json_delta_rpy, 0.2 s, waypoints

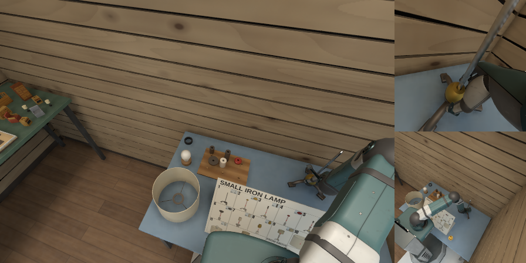R 590 -232 805, 26 23 -94, 61 -79 -3, 44, tips 15 6 125, 16 87 126, 6 43 74. Base. Camera 12 197 1693, 60 20 -78, 32 -95 0

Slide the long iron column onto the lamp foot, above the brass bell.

{"arm": {"position": {"x": -23.8, "y": -11.1, "z": 26.8}, "rotation": {"roll": 0.1, "pitch": 0.0, "yaw": 0.1}, "grip": 0.30, "thumb": {"thumb_x": 0.0, "thumb_y": 8.9, "thumb_z": 0.1}, "index": {"index_x": 0.0, "index_y": -11.0, "index_z": 0.0}, "middle": {"middle_x": 0.0, "middle_y": 0.0, "middle_z": 0.9}}, "base": {"forward": 0.0, "left": 0.0, "turn_left": 0.1}}
